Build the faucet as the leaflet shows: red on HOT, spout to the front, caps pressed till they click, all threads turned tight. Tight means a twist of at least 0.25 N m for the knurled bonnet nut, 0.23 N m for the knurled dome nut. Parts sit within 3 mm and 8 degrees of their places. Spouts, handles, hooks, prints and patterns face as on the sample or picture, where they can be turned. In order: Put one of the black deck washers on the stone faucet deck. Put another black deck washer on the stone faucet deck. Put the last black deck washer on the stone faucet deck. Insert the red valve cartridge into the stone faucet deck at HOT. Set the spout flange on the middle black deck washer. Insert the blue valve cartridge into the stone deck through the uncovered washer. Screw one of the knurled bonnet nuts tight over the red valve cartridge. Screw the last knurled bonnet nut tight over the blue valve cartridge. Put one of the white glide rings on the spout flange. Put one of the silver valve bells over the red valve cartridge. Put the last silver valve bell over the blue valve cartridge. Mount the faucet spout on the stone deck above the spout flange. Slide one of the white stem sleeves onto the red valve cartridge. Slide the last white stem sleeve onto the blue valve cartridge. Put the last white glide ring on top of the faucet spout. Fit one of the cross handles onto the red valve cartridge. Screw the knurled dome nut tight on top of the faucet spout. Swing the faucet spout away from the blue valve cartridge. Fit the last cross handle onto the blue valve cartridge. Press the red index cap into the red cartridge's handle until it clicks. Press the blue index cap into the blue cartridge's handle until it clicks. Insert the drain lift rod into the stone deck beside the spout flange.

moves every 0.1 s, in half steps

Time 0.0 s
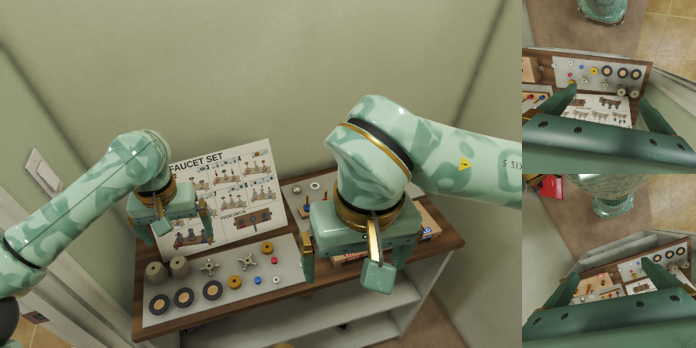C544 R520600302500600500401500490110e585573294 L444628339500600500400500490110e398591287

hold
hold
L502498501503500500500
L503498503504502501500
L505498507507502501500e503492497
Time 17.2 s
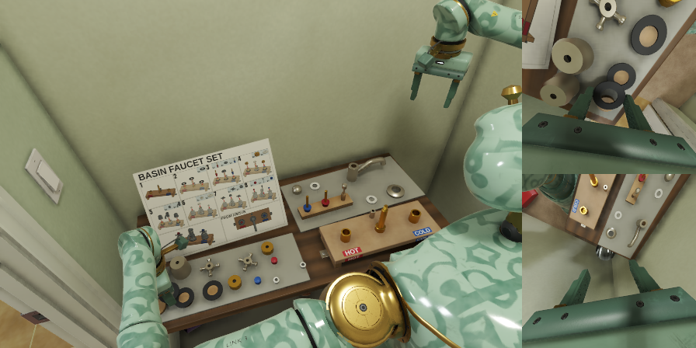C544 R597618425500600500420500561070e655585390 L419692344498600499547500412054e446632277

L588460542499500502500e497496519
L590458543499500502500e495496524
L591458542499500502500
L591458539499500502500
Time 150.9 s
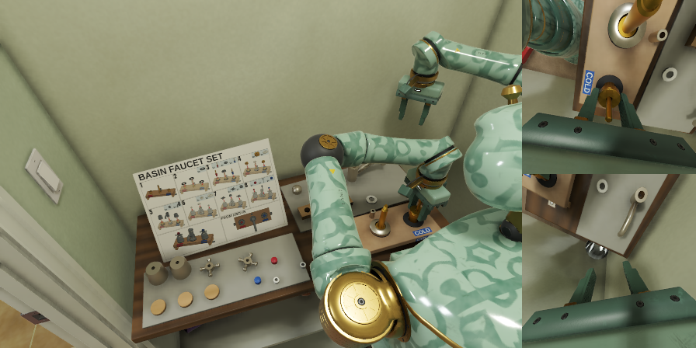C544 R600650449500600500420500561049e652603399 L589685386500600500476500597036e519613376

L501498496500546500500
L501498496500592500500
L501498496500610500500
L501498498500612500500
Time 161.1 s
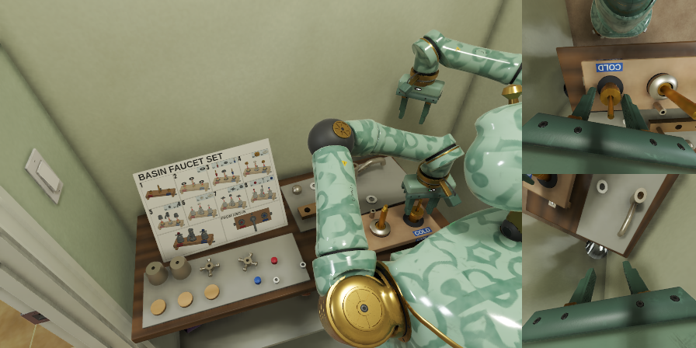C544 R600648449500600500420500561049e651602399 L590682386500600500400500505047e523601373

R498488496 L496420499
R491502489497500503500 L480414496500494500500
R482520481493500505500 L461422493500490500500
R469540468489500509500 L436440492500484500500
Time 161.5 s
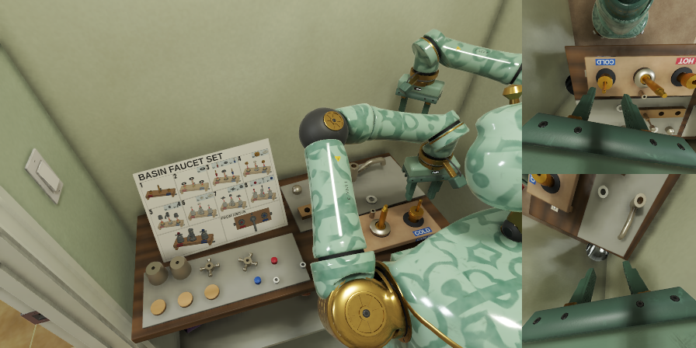C544 R599649447498600498420500561049e651603399 L585665385500600500400500501047e517591369

R457558455484500512500 L414458489500478500500
R449568445481500515500 L401476486499476502500
R446570443481500515500 L396488486499476502500
R446570443480500517500 L393496486499474502500
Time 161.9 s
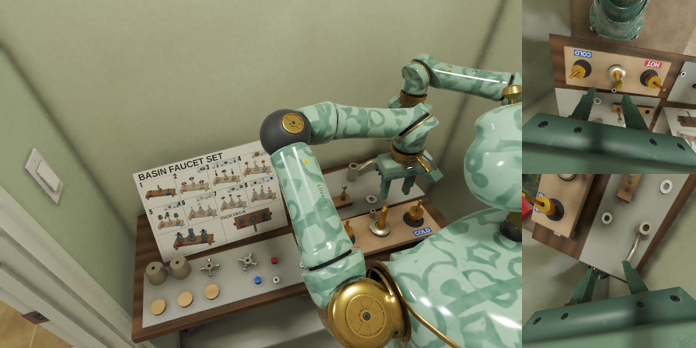C544 R590661437490599487420500561049e652614402 L568659383500600500401500486047e497587362

R445572444478500516500 L393498486499474502500
R444572443478500516500 L391500485499474502500
R445572441480500517500 L391502485499474502500
R448568444481500515500 L391502485499474502500
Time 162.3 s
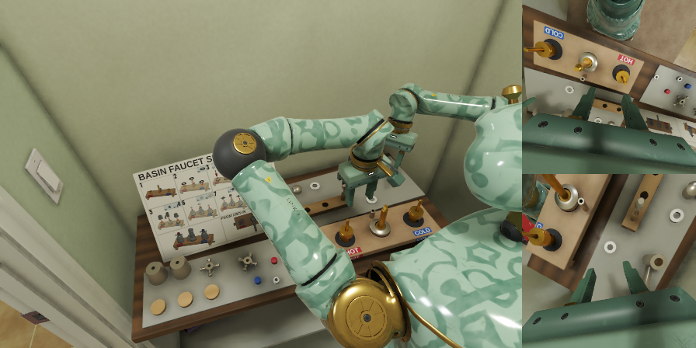C544 R577679424477593470420500560049e650628403 L542658379501600500406501465047e477588350

R454562449483502514500 L391500485499476502500
R465546461487500512500 L391500485499476502500
R477530475491500508500 L391502488499474502520e435514420
R489518488 L393502486500474503500
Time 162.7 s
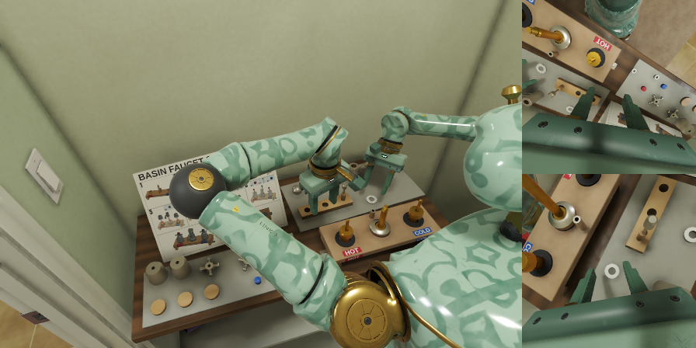C544 R569690416470587461420500561049e648638403 L519658376501600500414501449065e461591334

R498512496499500502500 L391500485500474503500
R500514500 L391500485499474502500e448544423
R500518500 L391502485499474502500e454554428
R500514500 L390502486499474502500e460562433
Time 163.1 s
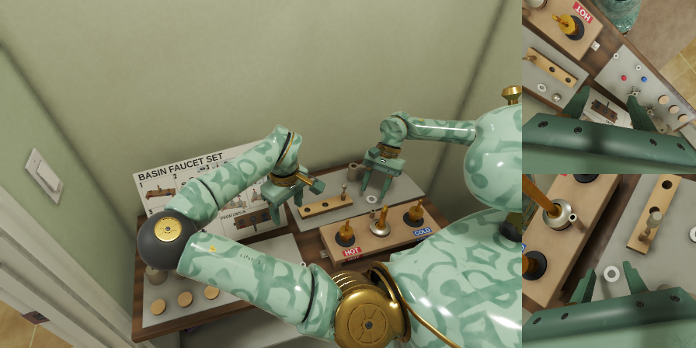C544 R568693415470586460420500561049e647640403 L496658373501600500425501433067e450600317

R501506498 L390502486500474503500
R501502498 L391504485500474503500
R501502498 L393504483497476503500
R500502500 L393512486497476503500e487548457
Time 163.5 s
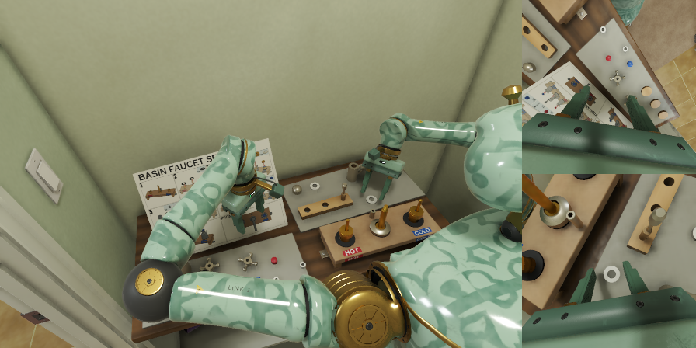C544 R568694415470587460420500561049e647641402 L473658370501600500439501421067e445611303

R500502500 L394522488499474502500e490550462
L396532486499474502500
L398538486499474504500
L398540486499474504500
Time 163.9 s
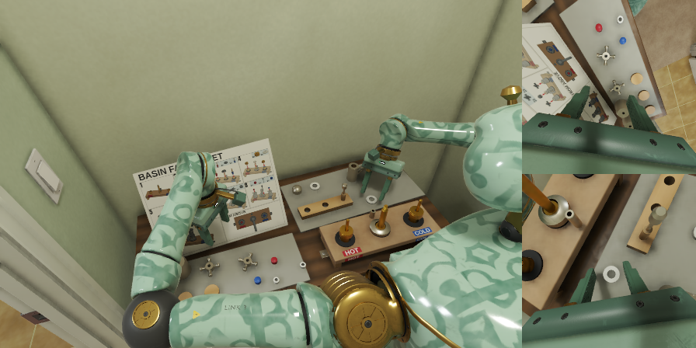C544 R568695415470587460420500561049e647641402 L454663367502600500453501412067e443621296

L398542486500474503500
L397542485499474502500
L397542485499474502500
L398540486500474503500
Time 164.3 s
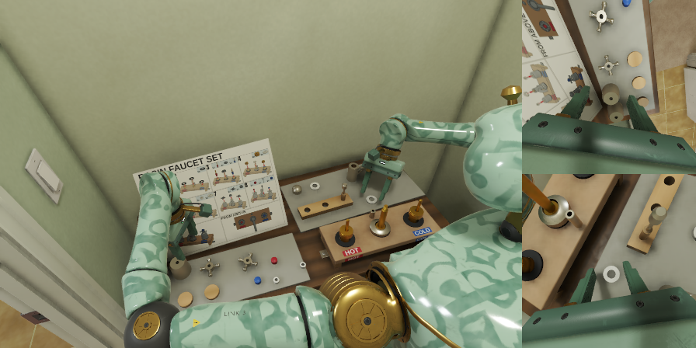C544 R568695415470587460420500561049e647641402 L432672364502600500471501404067e443624293

L400540487500476503500
L403538487499476504500
L408536487499478504500
L430528489500482503500
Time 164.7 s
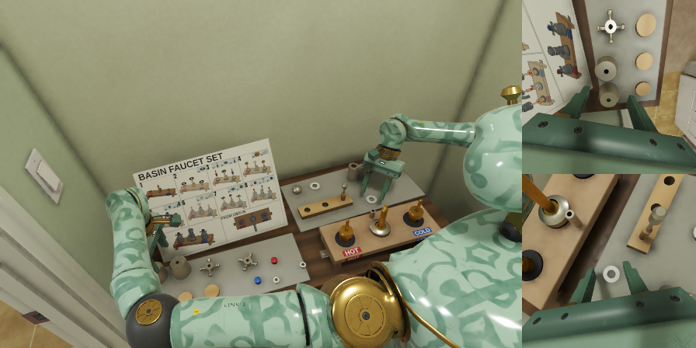C544 R568695415470587460420500561049e647641402 L412680362501600500488500401067e443624297

L453518493500488503500
L476516497
L493518499
L500520500
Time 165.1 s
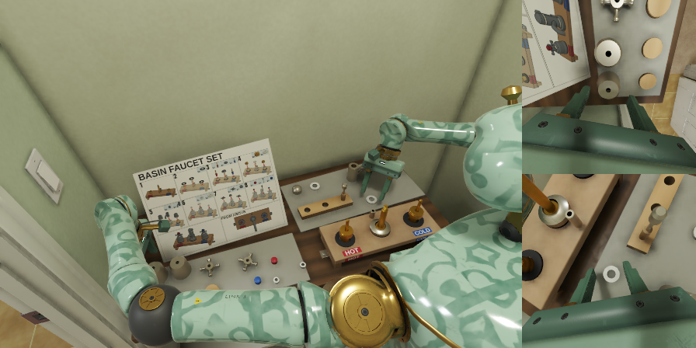C544 R568695415470587460420500561049e647641402 L403685361500600500495500400067e443624300

L500518500
L500512497
hold
hold
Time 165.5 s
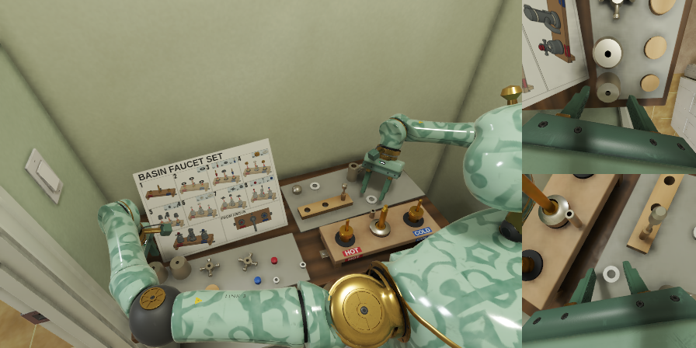C544 R568695415470587460420500561049e647641402 L403688360500600500495500400067e443624300

L500498500
hold
R500506500
R503514500
R503524500
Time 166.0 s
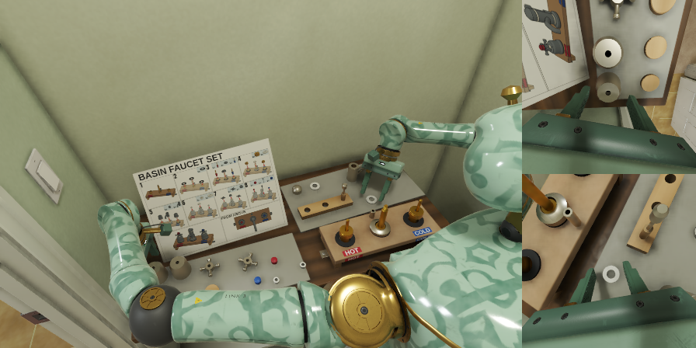C544 R568696415470587460420500561049e647642402 L403688360500600500495500400067e443624300

R502528501
R500524500
R500514497
R501506498
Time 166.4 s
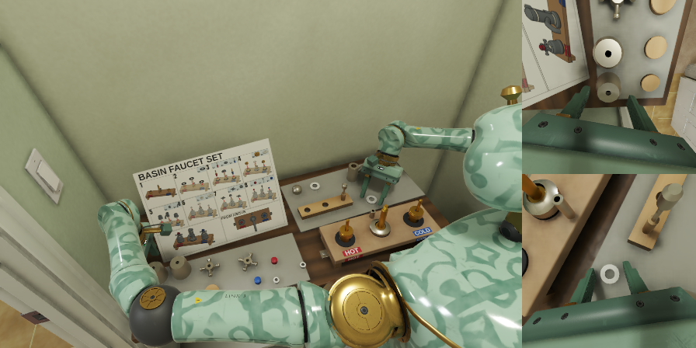C544 R568701415470587460420500561049e647644402 L403688361500600500495500400067e443624300

hold
hold
R501502498
R501500498
R501498498
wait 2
R500498500500500500478
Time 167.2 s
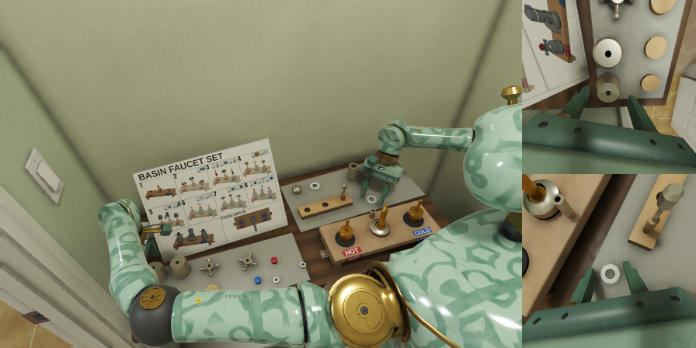C544 R569701415470587460420500561049e647644402 L403688361500600500495500400067e443624300

hold
hold
hold
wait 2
R501492498
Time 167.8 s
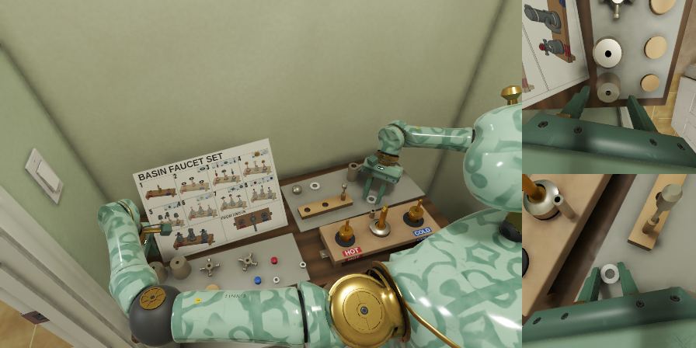C544 R569701415470587460420500561031e647644402 L403688361500600500495500400067e443624300

R501484498
R501480498
R500480497
R499476492
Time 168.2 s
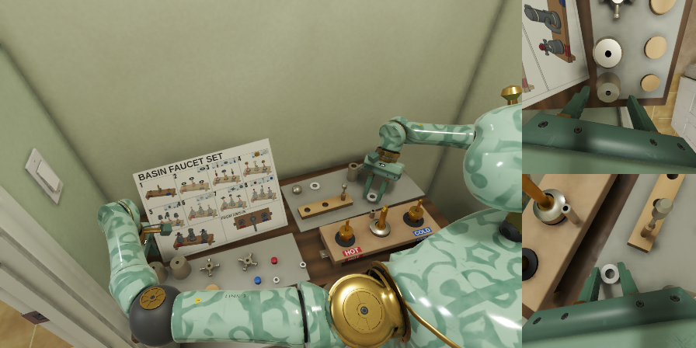C544 R568697415470587460421500561031e647642402 L403688361500600500495500400067e443624300

R499470480500496500500
R499450465500494500500
R499432452500492500500e516478500
R499420443499490502500
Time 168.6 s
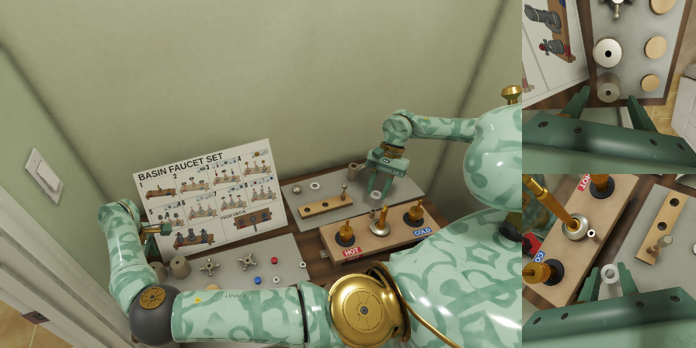C544 R568685407472587459418500557031e650638403 L403688361500600500495500400067e443624300

R497416439499490502500
R497414439498490499500
R497414439498488499500
R496418441497488500500
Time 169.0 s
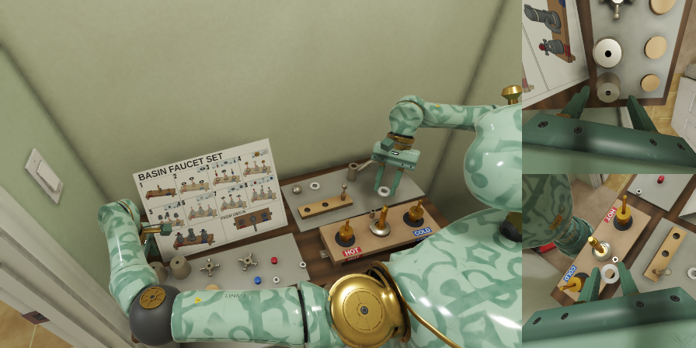C544 R568669395475587457414500551031e651630403 L403688360500600500495500400067e443624300

R498424445499490502500
R499442459499494502500
R500464473498496499500
hold
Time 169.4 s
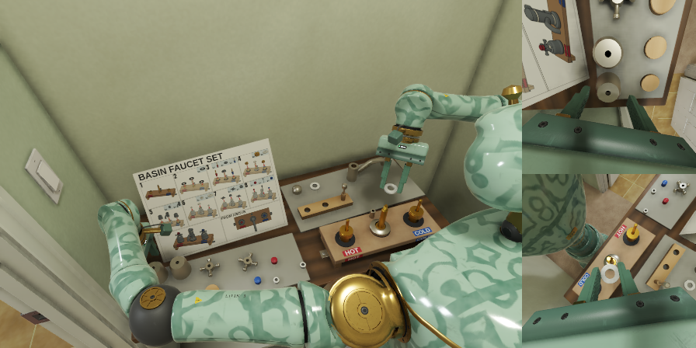C544 R567656386477587455411500546031e649624403 L403688360500600500495500400067e443624300

R500502497
R501512498
R501516498
R500512500
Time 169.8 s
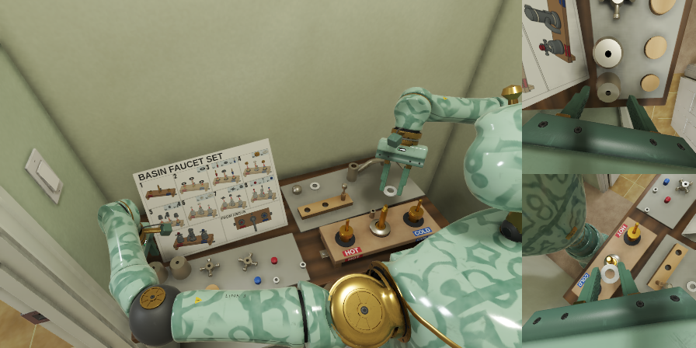C544 R567658386477586455411501546031e649625403 L403688361500600500495500400067e443624300

R500508500
hold
hold
R501500498
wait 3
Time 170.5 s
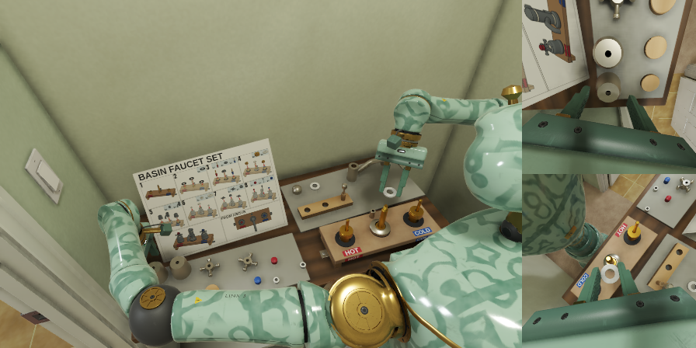C544 R567659386477586455411500546031e650626403 L403688360500600500495500400067e443624300

R495502488
R488508477
R484514470
R484520470500500503500
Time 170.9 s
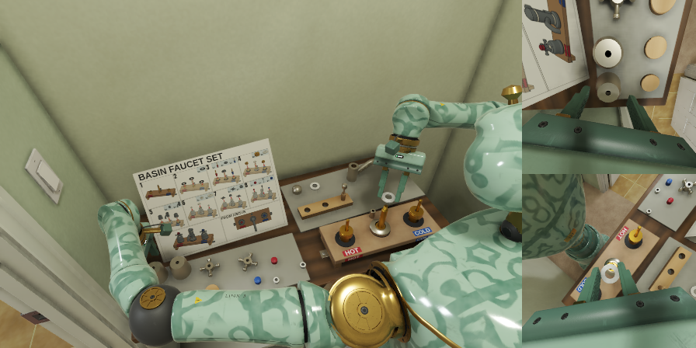C544 R565661382477586455411501546031e648628404 L403688360500600500495500400067e443624300

R489524480
R495526490
R500522497
R501514498
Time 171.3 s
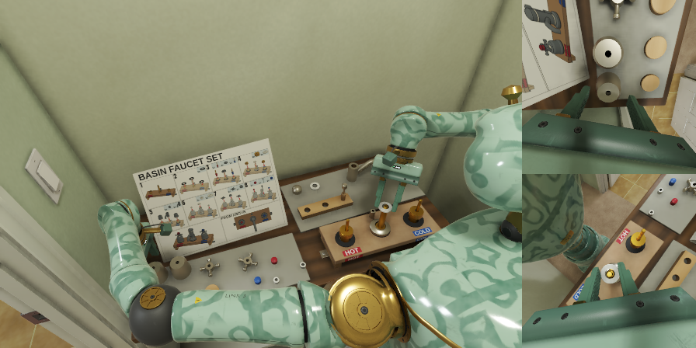C544 R563667379476586455411500546031e647631404 L403688361500600500495500400067e443624300

R501510498
R501510498
hold
hold
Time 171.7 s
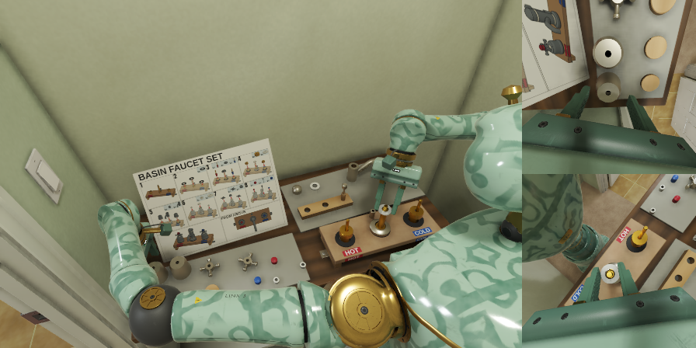C544 R564669379476586455411500546031e647633403 L403688361500600500495500400067e443624300

hold
R500508500
R500518500
R501532498
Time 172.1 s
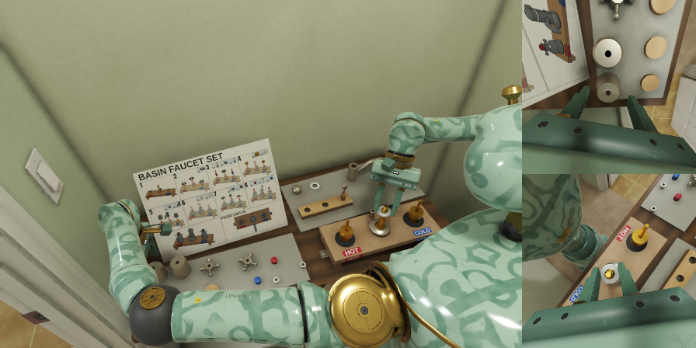C544 R563671379476586455411500546031e647634403 L403688360500600500495500400067e443624300

R501542498
R501546498
R501544498
R501538498
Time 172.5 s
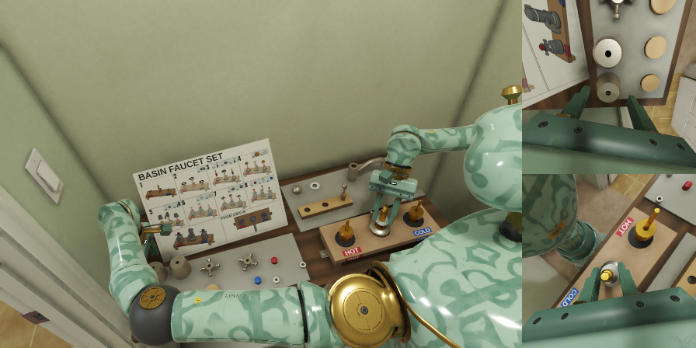C544 R564681379476586455411500546031e648639403 L403688361500600500495500400067e443624300

R500532500
R500522500
R500512500
R501506498
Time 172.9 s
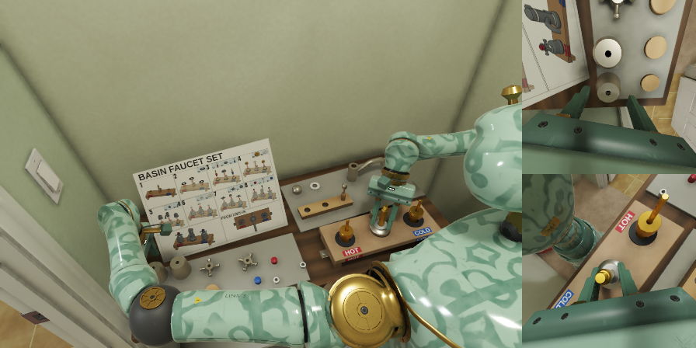C544 R564686379476586455411500546031e648641402 L403688361500600500495500400067e443624300

hold
hold
L500508500
L499520502
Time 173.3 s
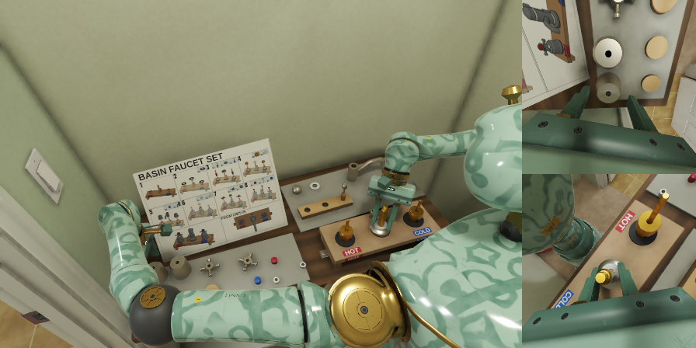C544 R564686379476586455411500546031e648641402 L403690361500600500495500400067e443624301

L499534502
L500540500
L500532497
L500520497
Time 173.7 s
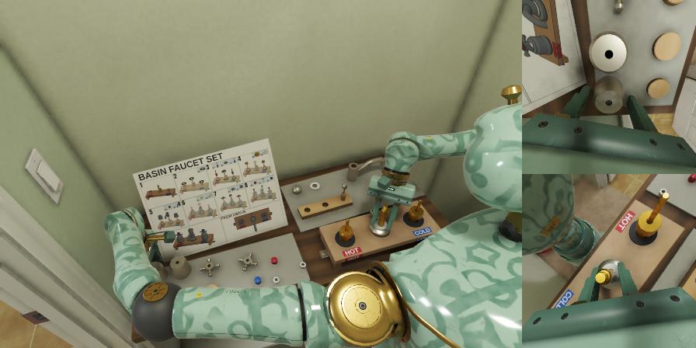C544 R564686379476586455411500546031e648642402 L403697361500600500495500400067e443625302

L500508500
hold
hold
R501500498500500500511 L501498498500500500478
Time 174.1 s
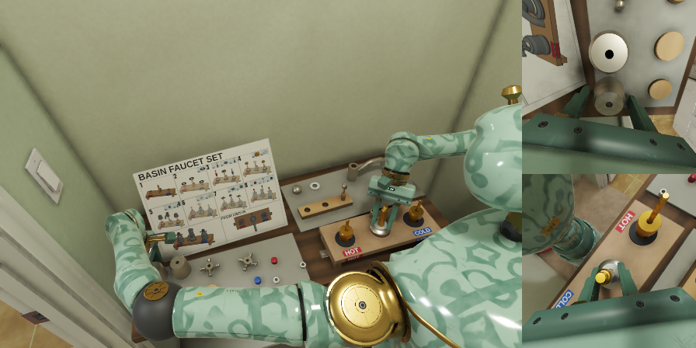C544 R564686379476586455411500546032e648641402 L403698361500600500495500400067e443626303

hold
hold
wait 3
R500494500 L500490500
R500488500 L500478500
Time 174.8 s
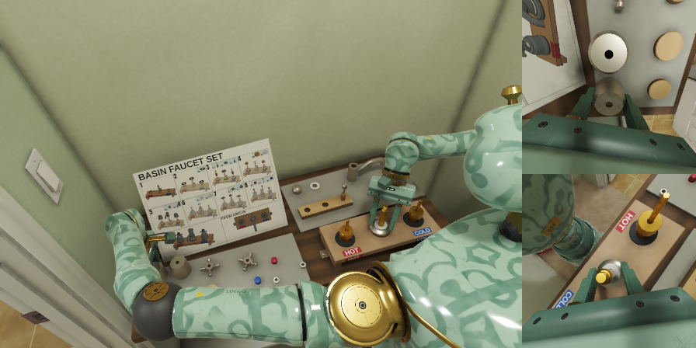C544 R564686379476586455411500546042e648641402 L403698361500600500495500400050e443626303

R500484500 L501454498
R500484500 L504432498
R506484511503504497500 L513418501
R513482525505510497500 L526420501
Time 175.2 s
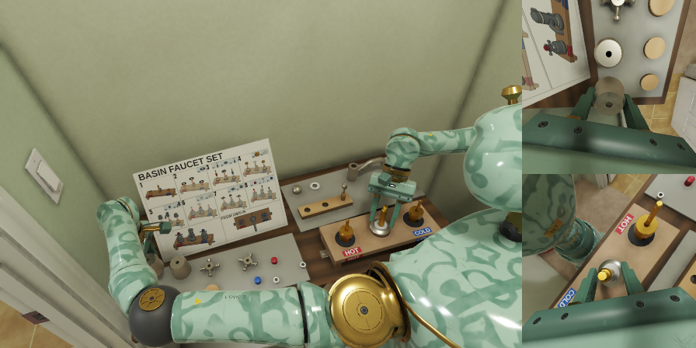C544 R564682380477587456412500547042e648639403 L404684361500600500495500400050e443624300

R523474547510518495500 L551438505
R534464564512524492500 L577458506
R539456577515528489500 L596472509
R540454582515530489507 L603480510
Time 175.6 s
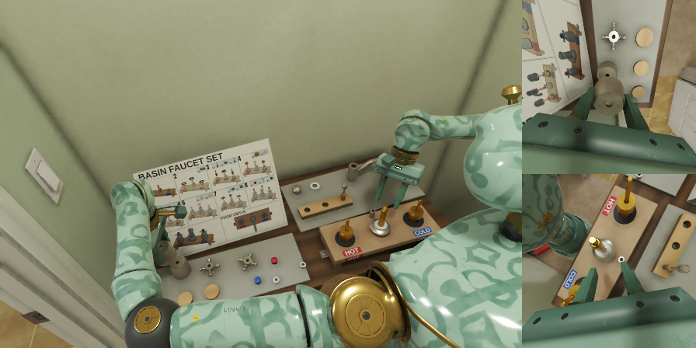C544 R570675393475591468421500561042e655631402 L419674362499600500495500400050e443624294

R540454585515530486500 L606482510
R541454584513530485500 L606484510
R541454584513530485500 L607484508
R541454584513530485500 L608484509
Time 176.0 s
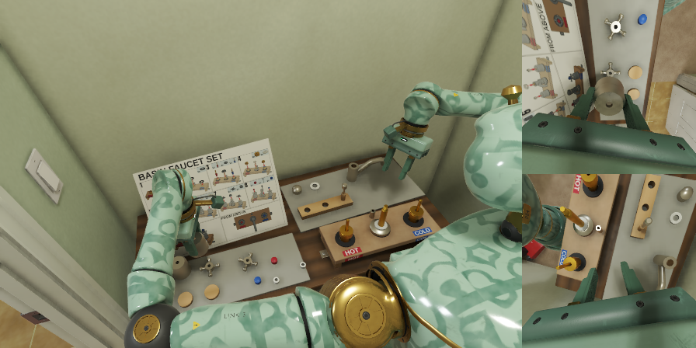C544 R578666409478596481435500576042e659621401 L438671365499600500495500400050e443625293

R541454584512530484500 L608482509
R540454582512530484500 L607484511
R540454582510530482500 L607484511e502472534
R540454582509530481500e473458498 L608482509e504466541
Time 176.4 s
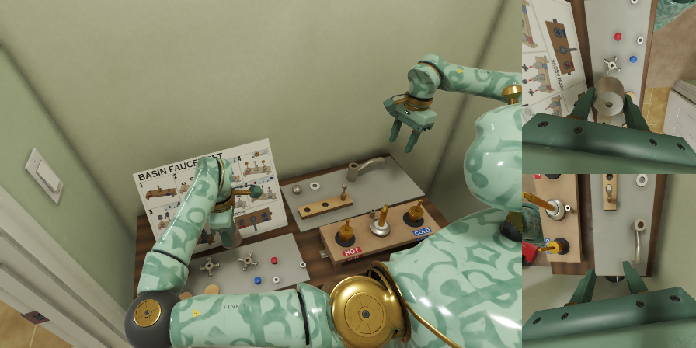C544 R588655430487599493456500590049e657610400 L464667367499600500495500400050e443621298

R540456579509530481500 L608482509
R535462573507526482500 L606484510
R525466556505518488500 L607482511
R516480533504512493500 L608484507
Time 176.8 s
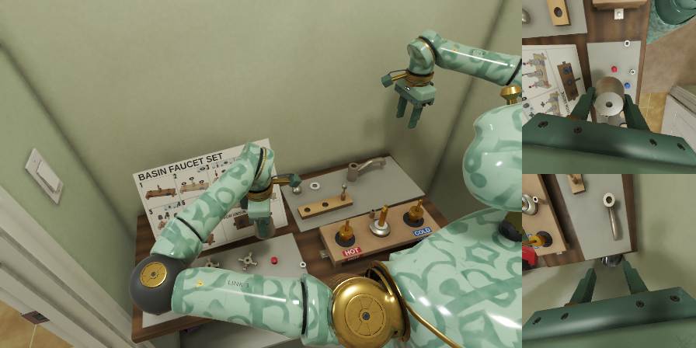C544 R594647444497600499473500596049e649603400 L483664369499600500495500400050e445613311

R508500515504506495500 L610484508
R503514505 L608484509
R500522500 L608484509e540462582
R500518500500500500500 L608482509e550464586
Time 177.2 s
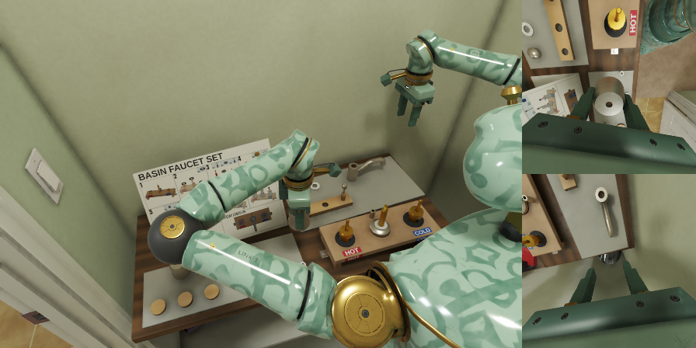C544 R596648447500600500477500597049e649604400 L509660372499600500495500400050e452606328

R501510498 L606482510
R500504497 L597486507
L573490505
L548494502
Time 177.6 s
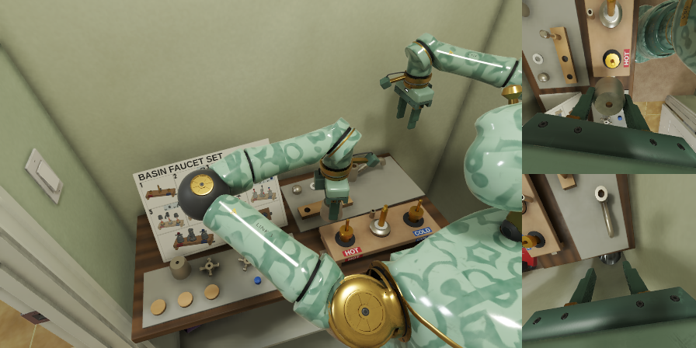C544 R596650447500600500477500597049e649605400 L527657374499600500495500400050e463601344

L524500500
L508506499
L503512500
L501514498
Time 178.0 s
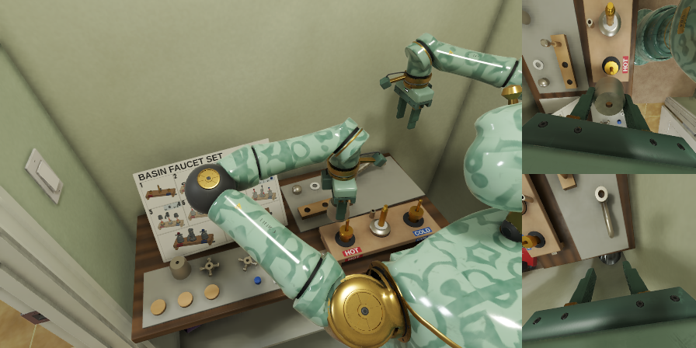C544 R596650447500600500477500597049e649605400 L531658374500600500495500400050e464601346

L501512498
L500506500
L498502499
hold
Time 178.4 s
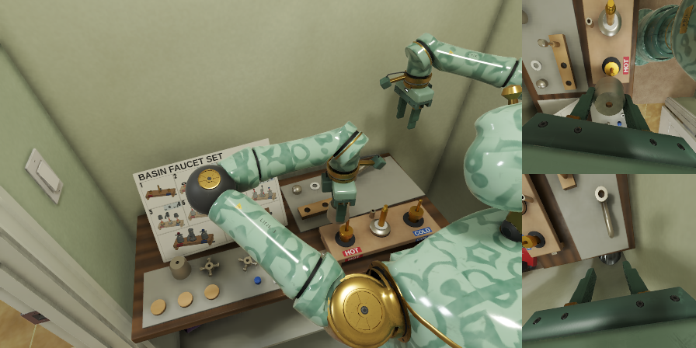C544 R596650447500600500477500597049e649605400 L531660374500600500495500400050e464602347

L501500498
hold
hold
hold
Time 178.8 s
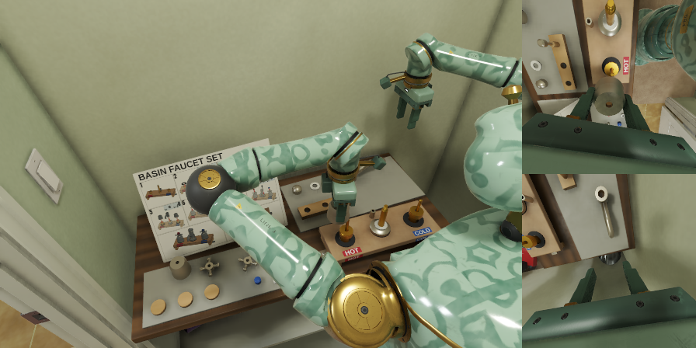C544 R596650447500600500477500597049e649605400 L531661374500600500495500400050e464602347

L510502498
L521506497
L531508498
L535512499
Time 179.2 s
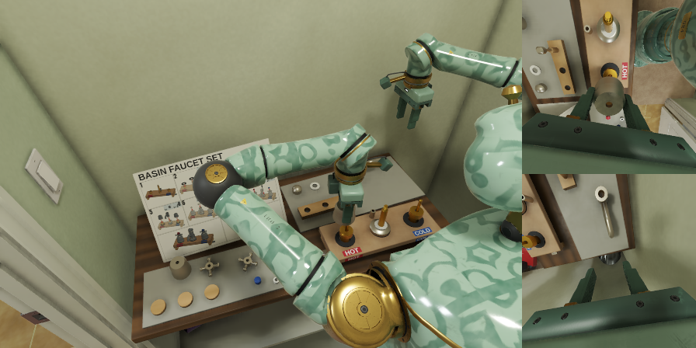C544 R596650447500600500477500597049e649605400 L535662374500600500495500400050e467603350

L528528498
L515544497
L505550497
L500544497
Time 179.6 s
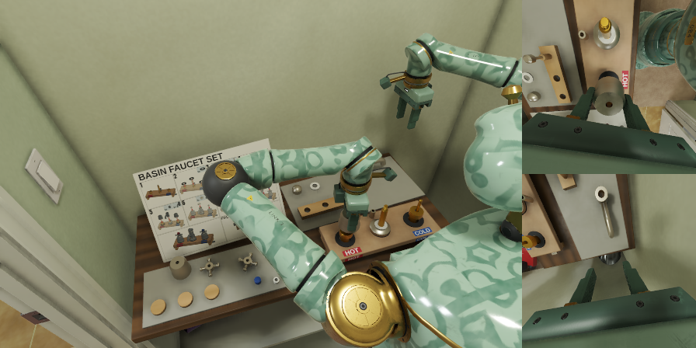C544 R596650447500600500477500597049e649605400 L539672374500600500495500400050e470607355

L498530499
L498516499
L496508499
L496508499
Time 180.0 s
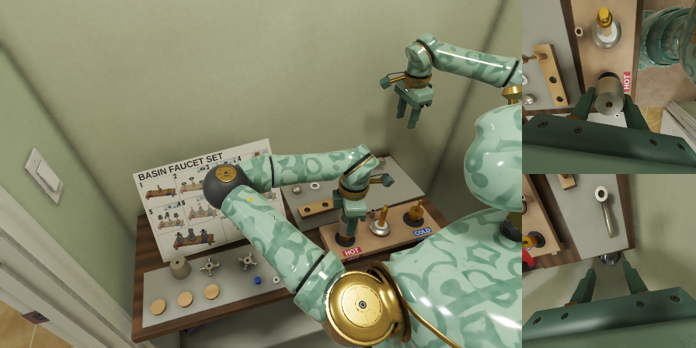C544 R596650447500600500477500597049e649605400 L538675374500600500495500400050e469610355

L498508499
L501508498
L501504498
hold
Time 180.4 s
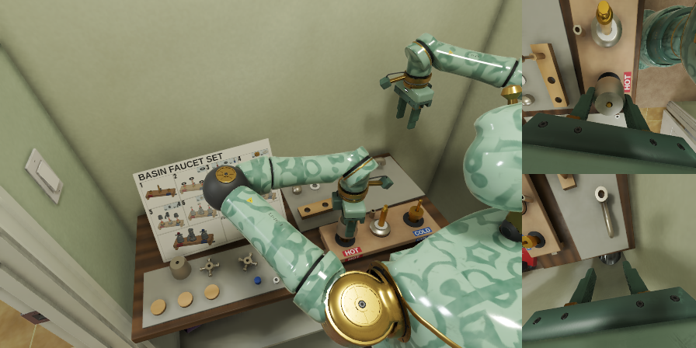C544 R596650447500600500477500597049e649605400 L538677374500600500495500400050e469611355

hold
L501510498
L501524498
L501534498
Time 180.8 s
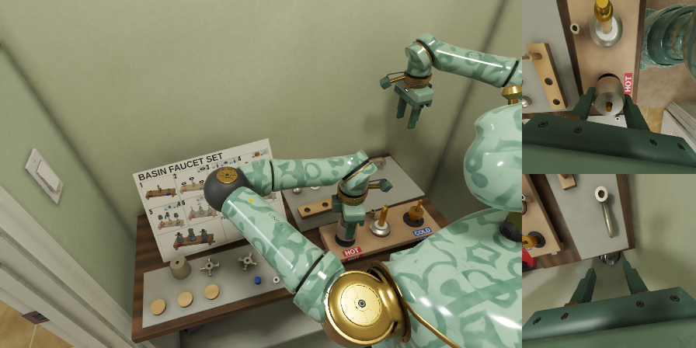C544 R596650447500600500477500597049e649605400 L538681374500600500495500400050e469612356

L501538498
L500530500
L500516500
L501506498
